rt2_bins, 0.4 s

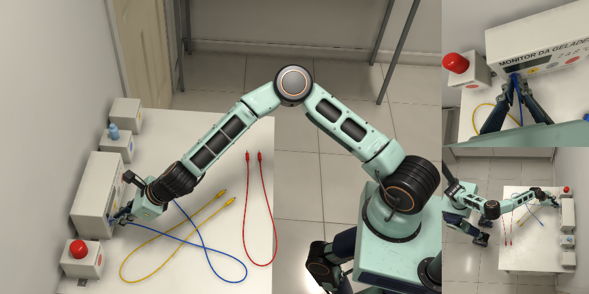R 738 152 66, 63 11 -77, 18 -98 0, 10. Base. Camera 295 728 1184, 17 -62 -77, -96 -27 1

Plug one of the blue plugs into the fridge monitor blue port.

0 137 130 129 128 128 128 255 128 128 128
